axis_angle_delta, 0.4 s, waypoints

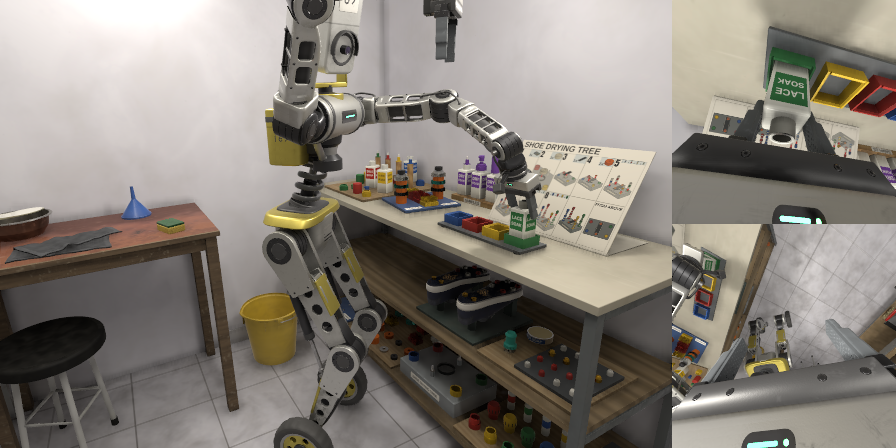R 407 -225 1295, 0 0 -100, 0 -100 0, 110. L 593 80 888, 27 31 -91, -76 65 0, 52. Base. Camera 542 -1181 1231, -36 88 -30, 93 37 -4

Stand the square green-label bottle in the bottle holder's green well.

right position: 0.0 0.0 0.0
left position: -0.1 0.1 -0.2; rotation: 0.68 0.57 0.46 0.2; gripper: 7.2
